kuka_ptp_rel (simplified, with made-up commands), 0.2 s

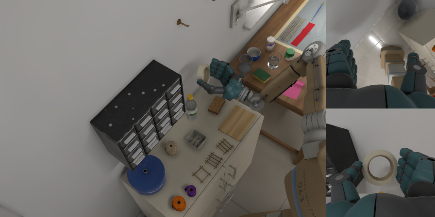R joints -51 77 117 -63 -72 -118, 335 -693 405, 77 -60 20, -56 -80 -22, 103, tips 0 -66 181, 43 63 184, 14 63 184, -14 63 184, -43 63 184. L joints 54 15 63 18 -115 99, 653 241 277, 0 0 -100, 0 -100 0, 156, tips 0 97 180, 43 -93 183, 14 -93 183, -14 -93 183, -43 -93 183. Torso joints 663. Camera 487 267 1653, 6 -54 -84, -99 9 -12

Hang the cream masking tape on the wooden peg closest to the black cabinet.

R: PTP_REL {A1 4.94, A2 -0.09, A3 1.02, A4 3.26, A5 -6.45, A6 -3.57}
R: GRIP(88.3)
